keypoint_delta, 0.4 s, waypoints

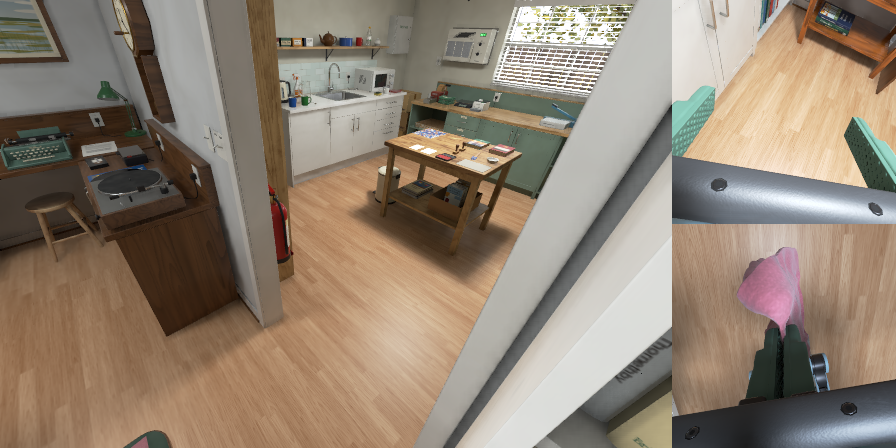R -1910 573 399, 0 99 13, 59 -11 80, 3. L -2131 617 253, -71 56 43, 52 0 86, 108. Base. Camera 1604, 2 57 82, 100 -3 0

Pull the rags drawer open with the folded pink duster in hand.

R500500500502499503497500496 L500500499500500501500500501 B504508427
